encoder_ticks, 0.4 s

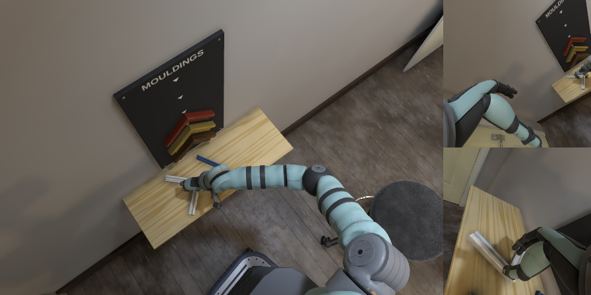R joints 36 36 -50 81 55 -51 25, 510 -148 52, 1 -2 -100, 83 55 0, 32, tips 13 17 104, 18 62 105, 3 61 105. L joints 124 84 -56 123 -115 130 -155, 283 194 638, 0 0 -100, -100 0 0, 81, tips 13 10 103, 18 -89 104, 3 -89 105. Torso joints 372. Base. Camera 267 -30 1235, 22 -24 -95, -75 -66 0
2455,2453,1474,2964,2675,1467,2333,32,13,17,104,18,62,105,3,61,105,3464,3007,1410,3449,742,3531,284,81,13,10,103,18,-89,104,3,-89,105,372,0,0,2048

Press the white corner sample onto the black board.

2453,2444,1472,2946,2678,1478,2328,32,13,17,104,18,62,105,3,61,105,3464,3007,1410,3449,742,3531,284,81,13,10,103,18,-89,104,3,-89,105,372,0,0,2048
